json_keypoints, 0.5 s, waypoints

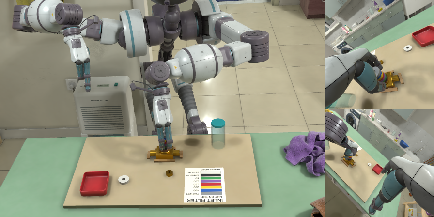R 603 -437 292, 0 0 -100, 100 0 0, 83, tips 21 -14 152, 22 126 154, 8 54 93. L 805 -193 92, 0 0 -100, -100 -1 0, 47, tips 21 -25 153, 34 -92 155, 9 -93 154. Camera 2145 -396 1103, -83 13 -54, 20 98 -8
{"right": {"points": [603.0, -437.4, 411.9, 551.4, -437.4, 291.9, 654.6, -437.3, 292.0], "thumb": [21.4, -13.8, 151.8], "index": [21.8, 125.5, 154.1], "middle": [8.4, 54.2, 92.8]}, "left": {"points": [804.8, -193.8, 211.6, 771.1, -193.7, 91.6, 838.4, -193.0, 91.6], "thumb": [21.5, -24.7, 153.3], "index": [33.6, -92.2, 154.6], "middle": [9.1, -92.7, 154.4]}}

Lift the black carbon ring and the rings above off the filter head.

{"right": {"points": [603.0, -437.5, 411.6, 551.1, -437.4, 291.5, 654.8, -437.4, 291.6], "thumb": [21.2, -13.5, 151.9], "index": [21.6, 129.5, 152.5], "middle": [8.4, 54.6, 92.6]}, "left": {"points": [804.8, -193.8, 192.7, 779.5, -193.9, 72.8, 829.7, -192.5, 72.7], "thumb": [21.6, -31.8, 153.3], "index": [33.6, -82.2, 154.7], "middle": [9.1, -82.9, 154.4]}}
